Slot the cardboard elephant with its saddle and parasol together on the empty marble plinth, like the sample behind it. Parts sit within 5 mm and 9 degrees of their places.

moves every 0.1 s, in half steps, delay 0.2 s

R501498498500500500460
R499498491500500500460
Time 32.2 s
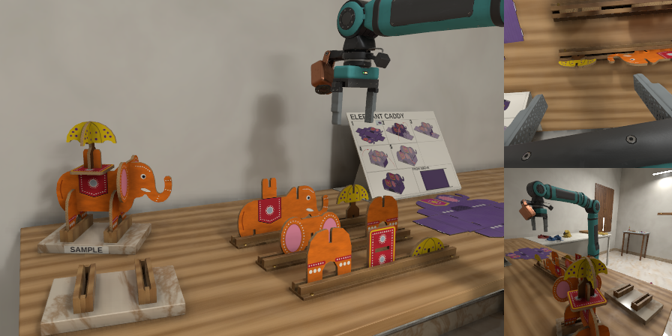C512 R564523497500600500420500439110

R497498480500498500460
R489498460500494500460
R481498436500486500474
R474500414500474500500
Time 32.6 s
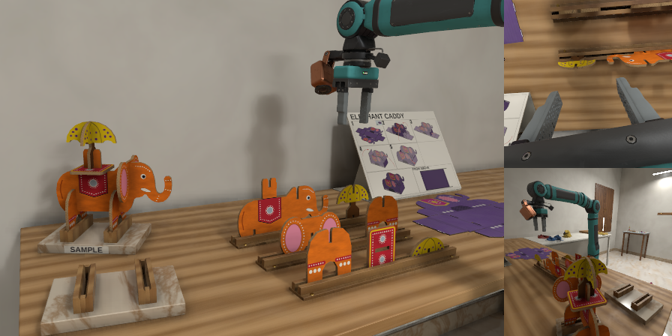C512 R564523496500600500421500439060

R469500402500462500500
R468504393500454500500
R466506392500450500500
R467510390499448502500
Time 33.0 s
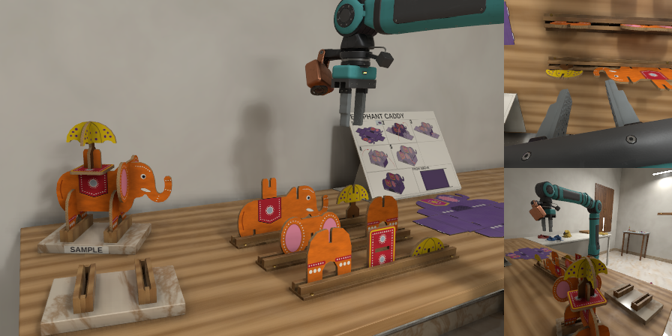C512 R560523483500600500430500429044

R467512390499448502500
R469516391499448502500
R468520393499448502500
R468524393500448500500
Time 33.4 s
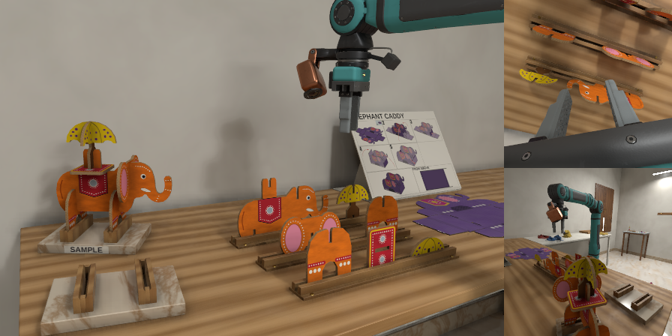C512 R554525467500600500452500412044

R468530395498448499500
R470536396498448499500
R470542400497448501500
R471548403499448502500
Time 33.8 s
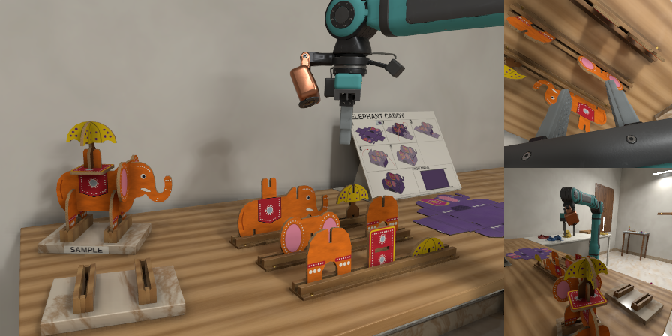C512 R549529451501600501478501402044

R471554404499448502500
R473562410499448502500
R474568414499448502500
R477574422499448502500
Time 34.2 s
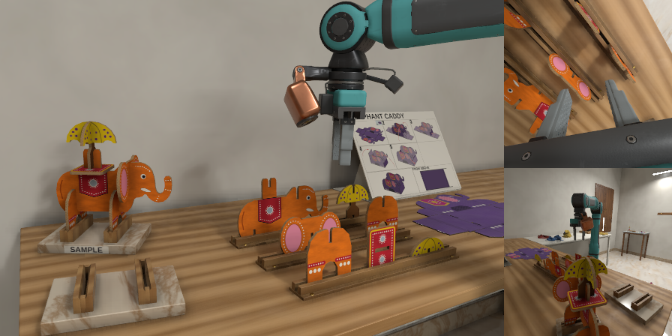C512 R544537436500600501506501400044

R479578429498450499500
R484584439498454499500
R485590448498462499500
R490590462499472502500
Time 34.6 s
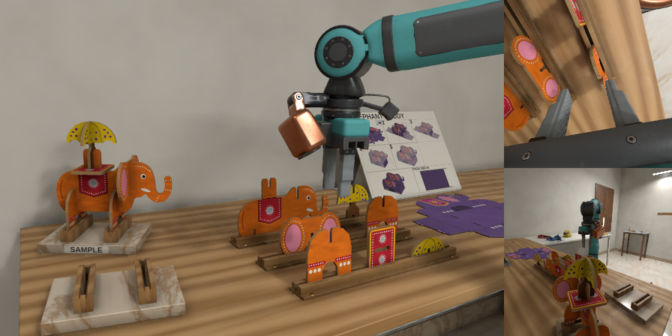C512 R540548424500600501533500406044

R494586475
R498576487499492502500
R502564494
R503548499
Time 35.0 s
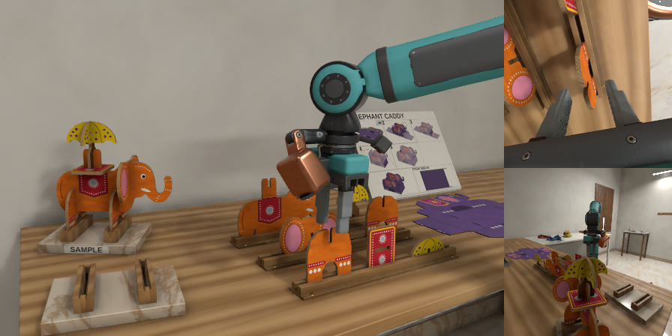C512 R538562418500600500547500411044

R503532499
R502518501
hold
hold
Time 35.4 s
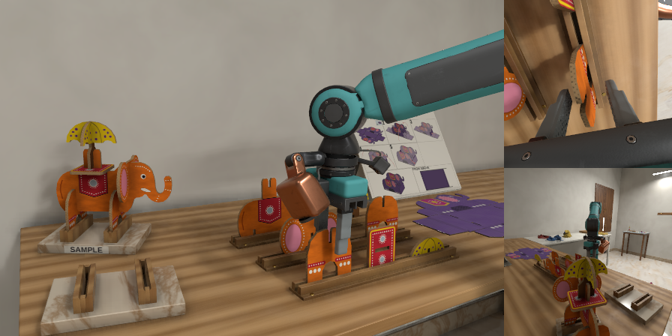C512 R538570418500600500547500412044

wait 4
R503496499
hold
hold
R503496499
hold
hold
R503498499500500500460
R503498499500500500460
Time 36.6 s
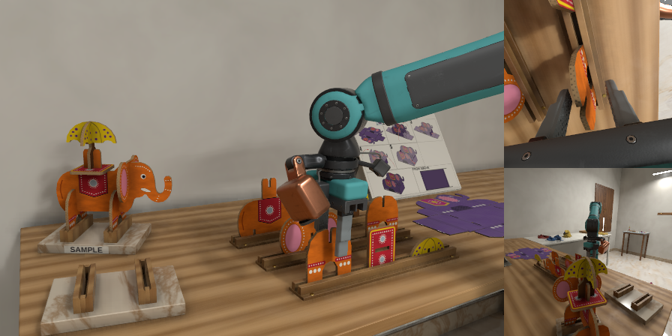C512 R539571418500600500547500412044

R503498499500500500469
hold
hold
hold
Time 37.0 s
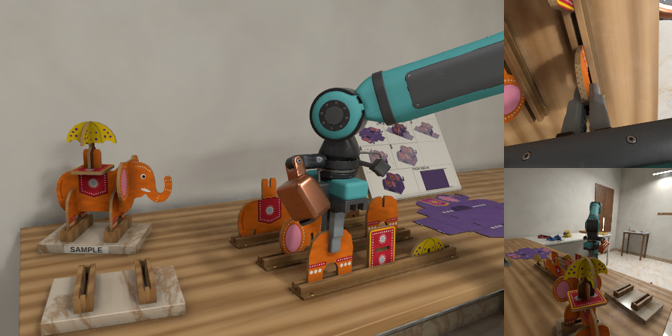C512 R539571418500600500547500412006

R501496498
R501486498
R501468498
R501440498500502500500
R498414499500506500500
R486398497500516500500
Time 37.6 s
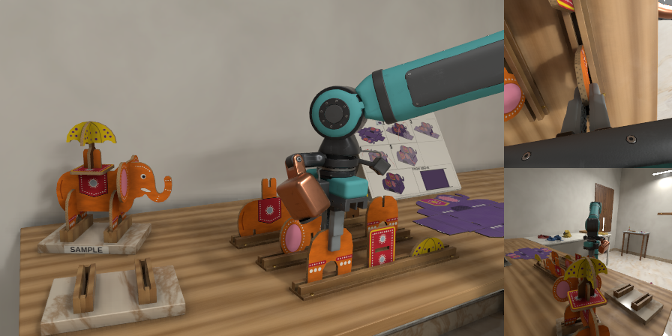C512 R539570418500600500547500412006

R474396495500526500500
R455406490500536500500
R437418486500544500500
R421436482500548500500
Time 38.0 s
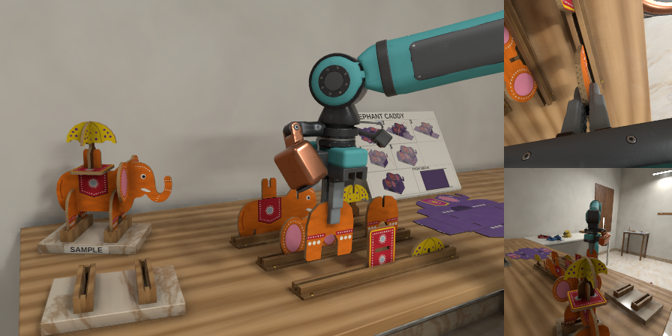C512 R537556418500600500541500409006

R409450480500552500500
R401464479500554500500
R396474477500554500500
R394482477500554500500
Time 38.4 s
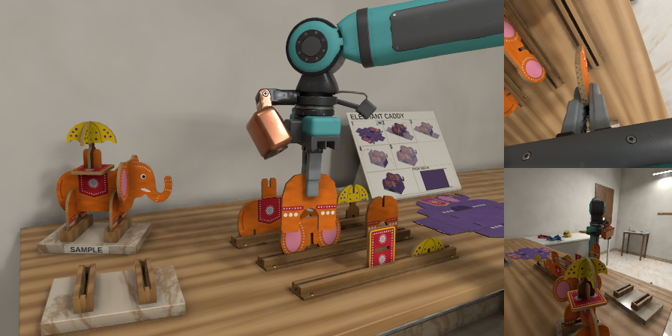C512 R526545416500600500518500402006

R394490477499554502500
R394494477499554502500
R396498477501554503500
R396500477502554501500
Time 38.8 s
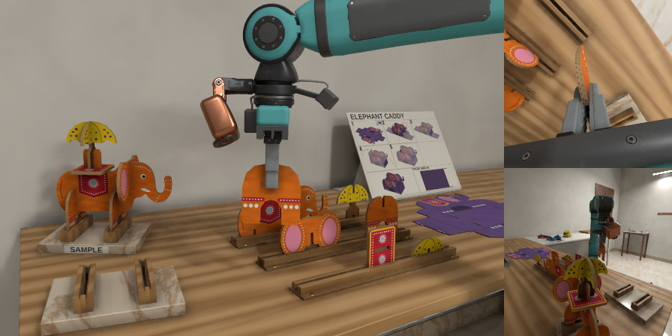C512 R510542412500600500489500401006

R394504477500552500500
R394506477500552500500
R394508477499552502500
R396510477499554502500
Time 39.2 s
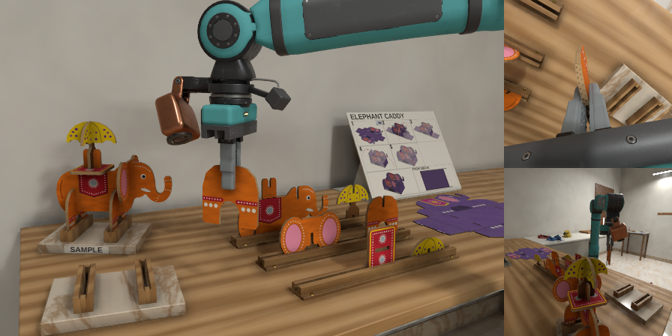C512 R493542409500600501461501408006

R396512477499554502500
R396514477500554500500
R396516477500554500500
R395516479500554500500
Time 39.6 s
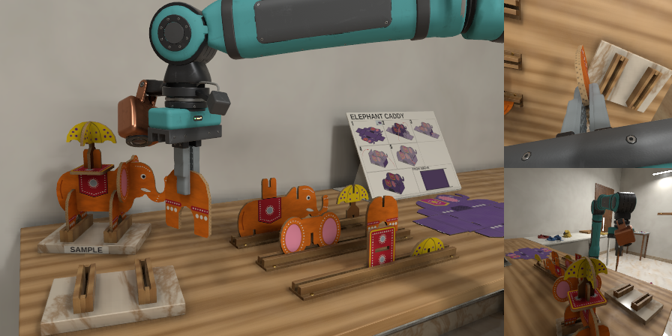C512 R476544406500600500437500422006

R397518480499554502500
R399522479501552503500
R403526480501548503500
R411530481500540500500
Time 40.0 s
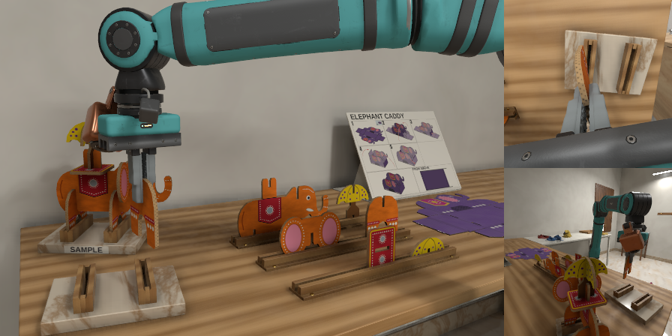C512 R460547403501600500417500444006

R421536482500530500500
R443540488500520500500
R463542491
R484534496
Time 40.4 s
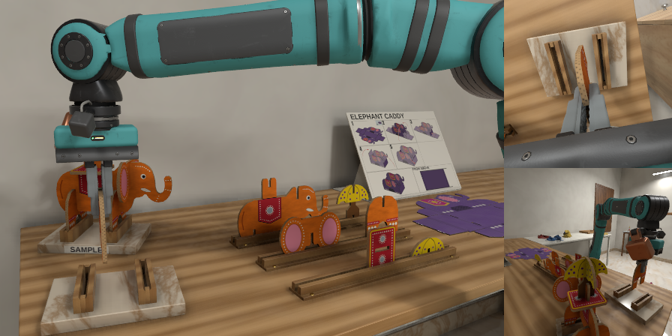C512 R445551400500600500407500464006

R494524498
R500512500
hold
hold
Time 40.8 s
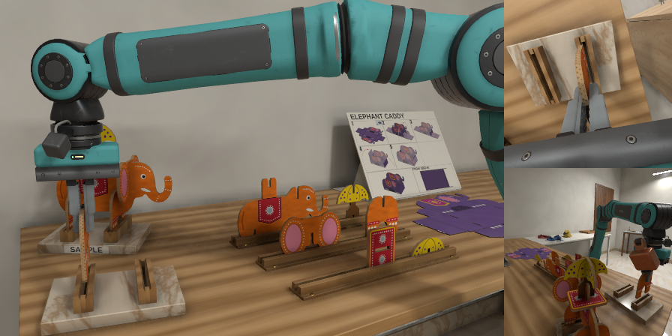C512 R440558399500600501405500469006

hold
R503498499
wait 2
R501500498
R501502498
R501508498
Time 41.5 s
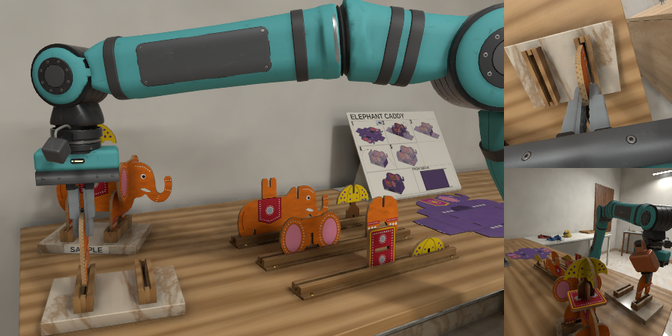C512 R440559399500600501405500469006

R501512498
R503518499
R503524499
R503528499
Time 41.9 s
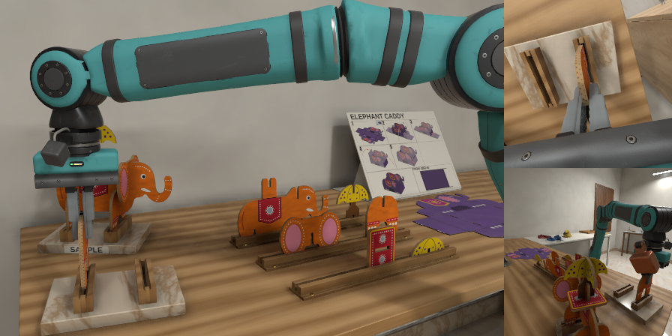C512 R440560398500600501405500469006

R503528499
R504528499
R503524499
hold
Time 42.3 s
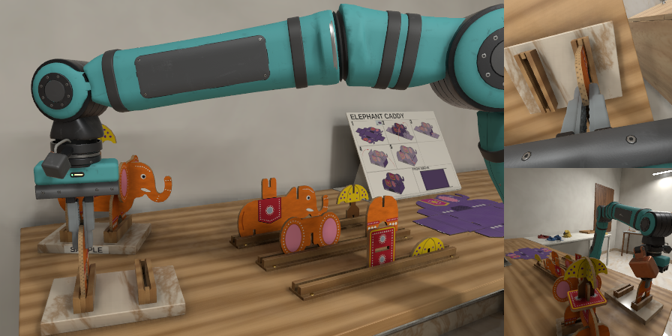C512 R440564398500600500405500469006

hold
hold
R504500501500502500538
hold
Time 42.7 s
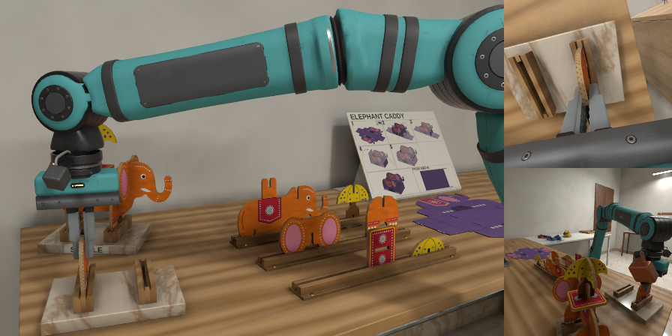C512 R440567398500600500405500469006

hold
hold
R503496499
R503488499
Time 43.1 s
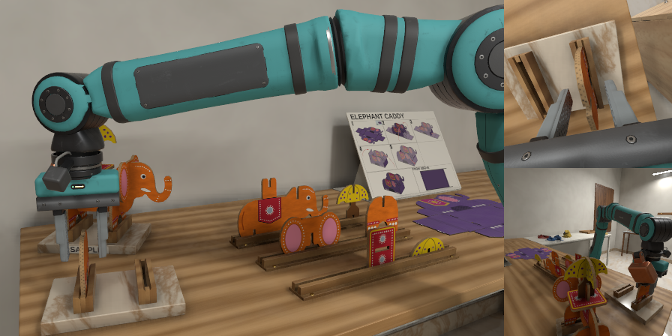C512 R440568398500600500405500469044

R503478499
R503454499
R504428499500498500500
R513408505500496500500
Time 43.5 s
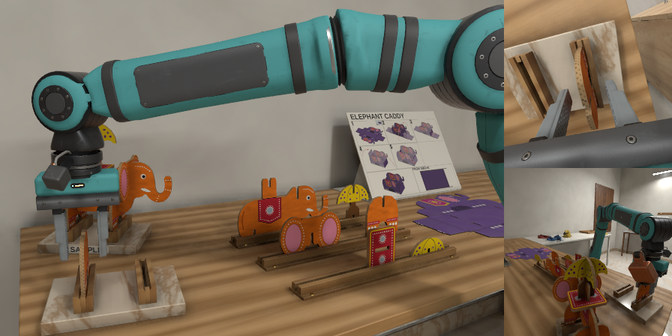C512 R440567398500600500405500470044

R527400514500490500500
R552402527500482500500
R577412540500474500500
R601426551500464500500
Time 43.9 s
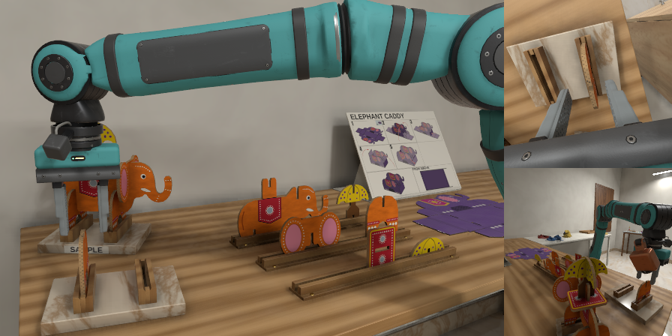C512 R441556399500600500405501468044

R618440562500458500500
R629456568500452500500
R634470571500450500500
R637480573500450500500
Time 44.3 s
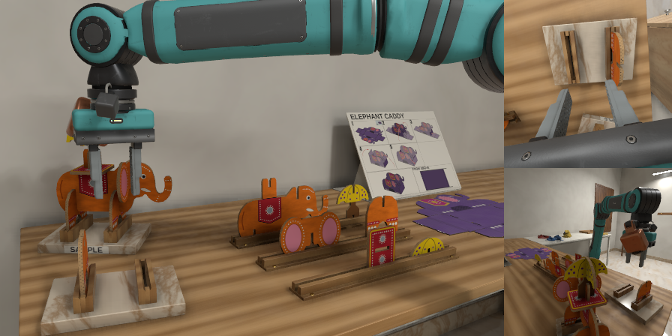C512 R454544406500600500412500453044

R639488573500450500500
R639492573500450500500
R639496573500450500500
R639500573500450500500
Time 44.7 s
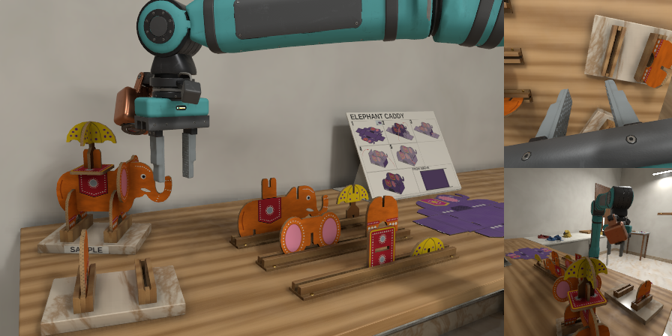C512 R474540417500600500427500431044

R639502573500450500500
R639506573503450499500
R639508573503450499500
R637510573503450499500
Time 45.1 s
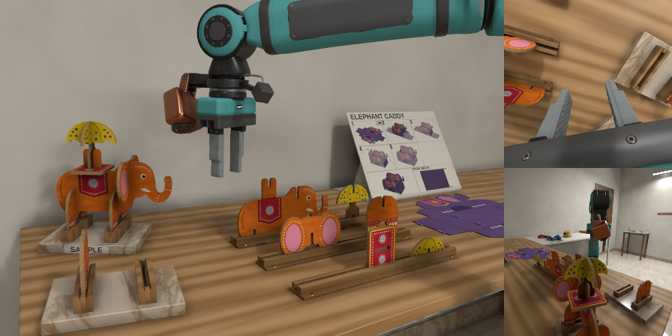C512 R495540428500600500448499414044

R637512573500450500500
R637514573500448500500
R637516573500448500500
R637516573501450498500
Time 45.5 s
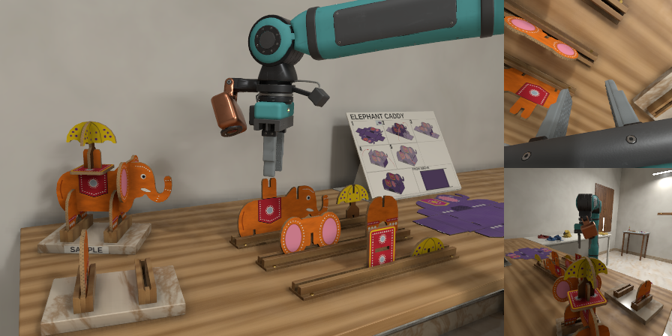C512 R516542439500600500473500404044

R637518573501450498500
R637522573501450498500
R637524573501450498500
R636528572501450498500
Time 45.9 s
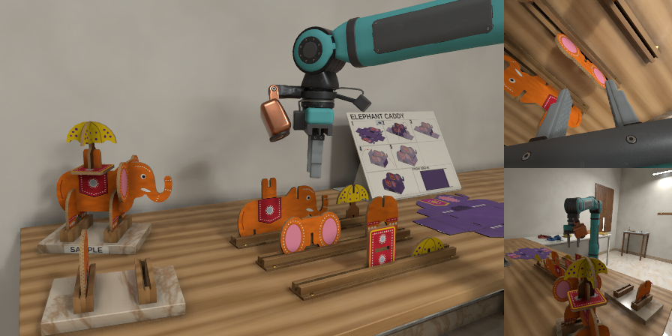C512 R537545451500600500500500400044

R636530572503450499500
R630538570503452499500
R625544566503458499500
R607550558501468498500
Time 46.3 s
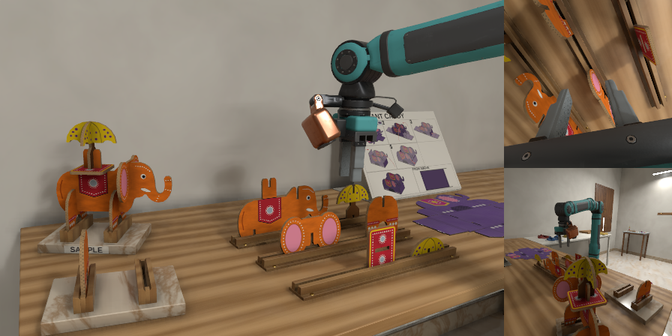C512 R558549462500600500526500404044

R587554546501478498500
R559560532
R534564519
R516564508
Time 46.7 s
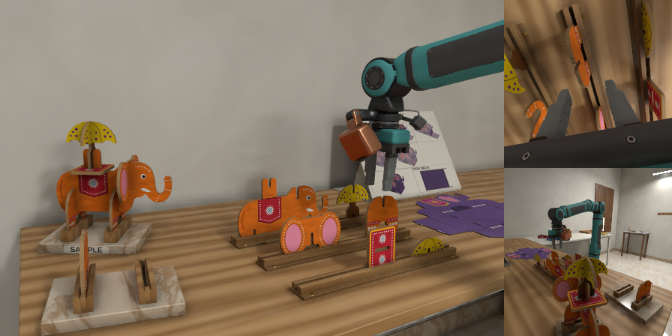C512 R575557471500600500545500411044

R506558502
R502546501500500500500
R501534498
R501520498
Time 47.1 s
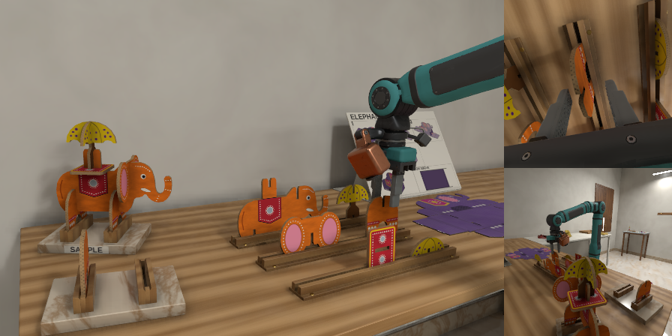C512 R579567473500600500547500412044

hold
hold
hold
R501498498500500500460
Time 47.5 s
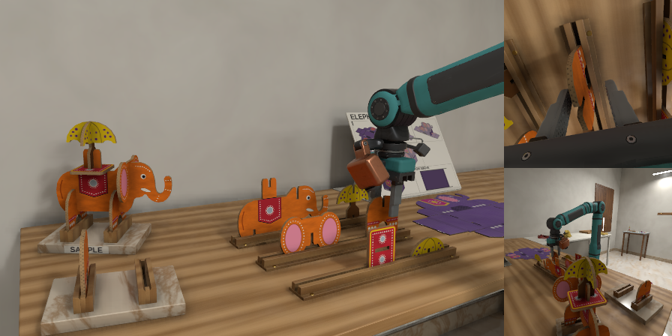C512 R580571473500600500547500412044

R501498498500500500460
R501498498500500500460
hold
hold
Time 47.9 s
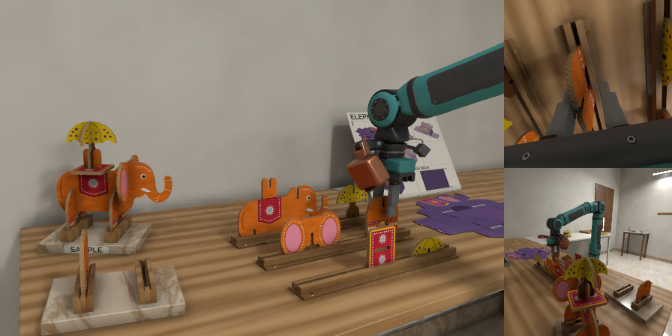C512 R580571473500600500547500412018

R503490499500500500500
R503480499
R501458498
R499436496
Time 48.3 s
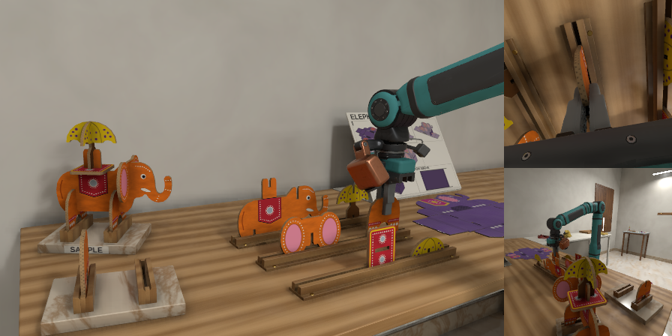C512 R579571474500600500547500412006

R491418490500504500500
R476408483500510500500
R453410470500520500500
R430416458500530500500
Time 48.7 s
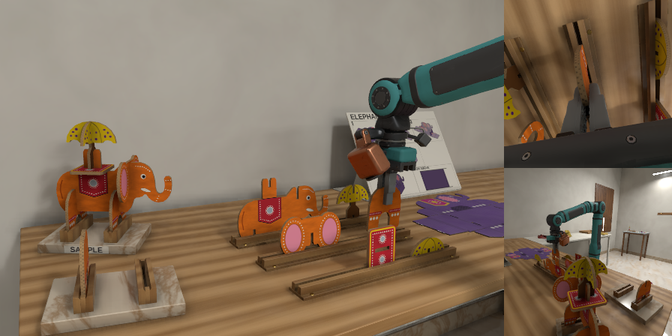C512 R579564473500600500547500412006

R411426447500540500500
R397436437500546500500
R390448435499550502500
R385458431499552502500
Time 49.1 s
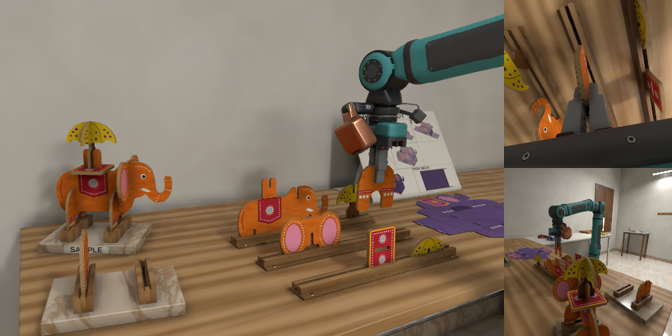C512 R570551468501600501535500406006

R383466430499552502500
R382472428499552502500
R382476428499552502500
R382482428499552502500
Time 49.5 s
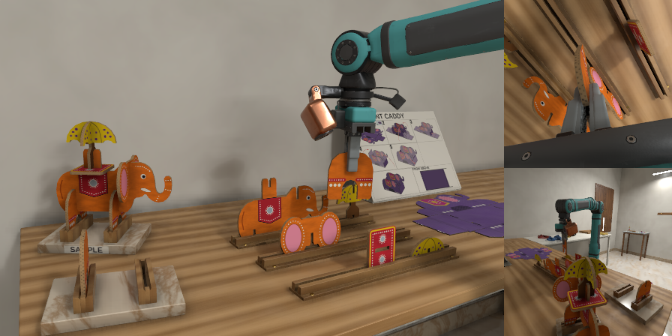C512 R553544458501600501509500400006

R380486427499554502500
R380490427499554502500
R379492429499554502500
R379494429499552502500
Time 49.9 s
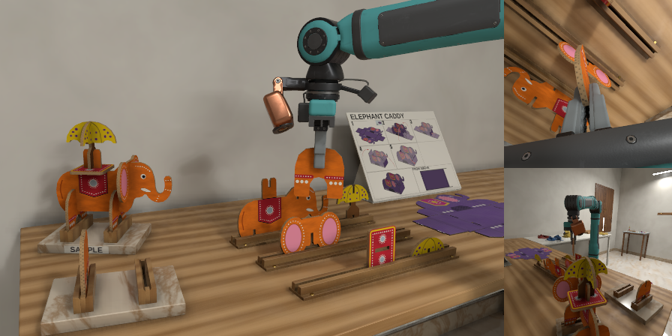C512 R535540448501600501481501402006

R380498427499552502500
R380500427499552502500
R382504428500552500500
R381506430500552500500
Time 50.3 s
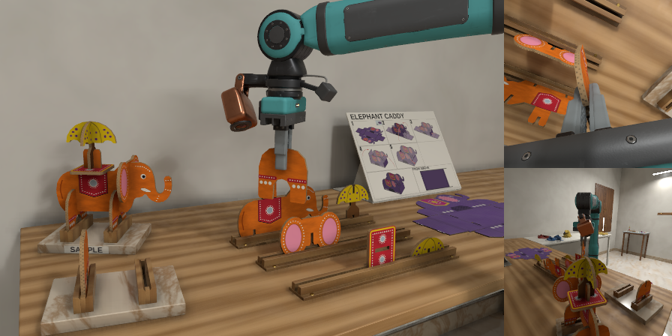C512 R516540437500600500454501411006

R381510430499552502500
R381514430499552502500
R383518428499552502500
R383522428499552502500
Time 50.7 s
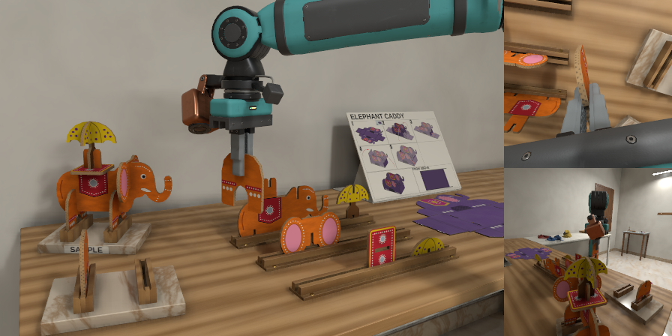C512 R497541426501600501431501427006

R385528431499552502500
R386536432499550502500
R399546438500542500500
R415552448500532500500
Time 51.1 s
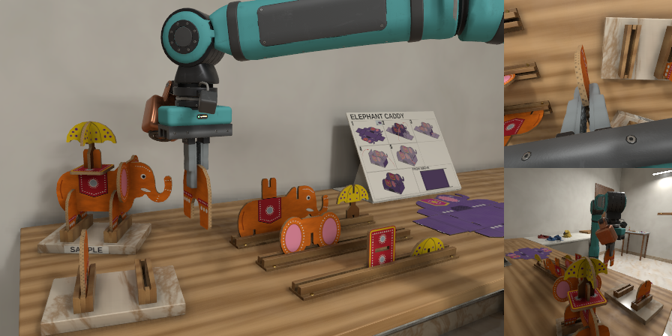C512 R478544415500600501414501449006

R439554463500520500500
R464554476
R483546489
R495534496499502502500
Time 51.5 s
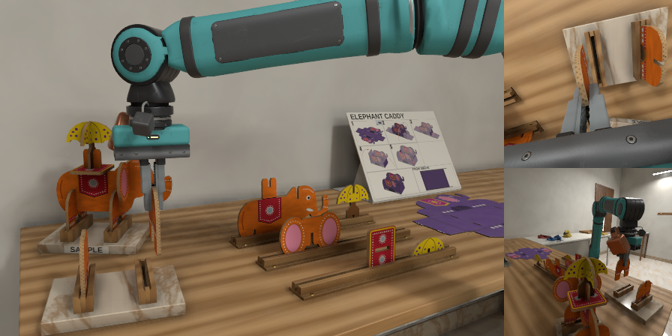C512 R463552407501600501406501467006

R501520498
R503508499
hold
hold
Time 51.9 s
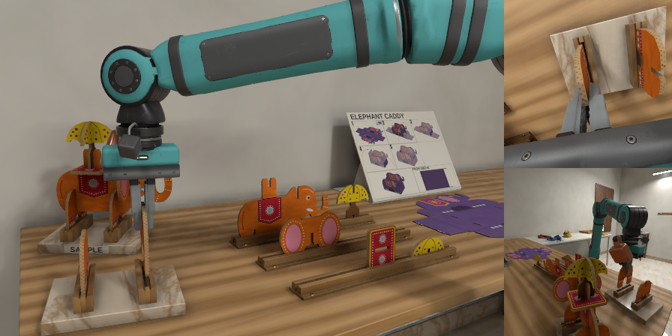C512 R461559406500600500405500469006

R502506501
R500514500
R500522500
R503528499
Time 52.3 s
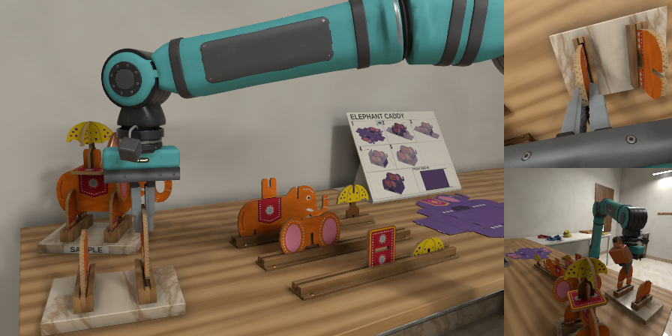C512 R461559406500600500405500469006

R503530499
R504530499
R502526501
R502524501
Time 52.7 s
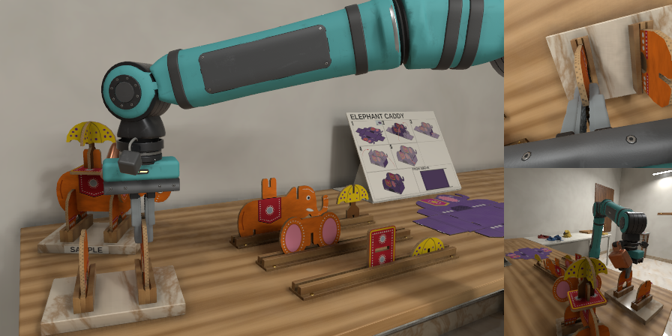C512 R461564406500600500405500469006

hold
hold
hold
R503500499500500500538
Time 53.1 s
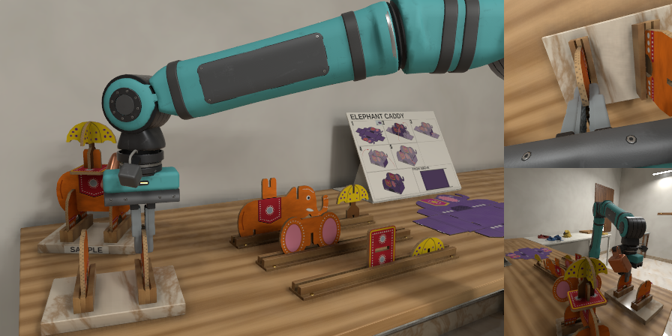C512 R461568406500600500405500469006

hold
hold
hold
hold
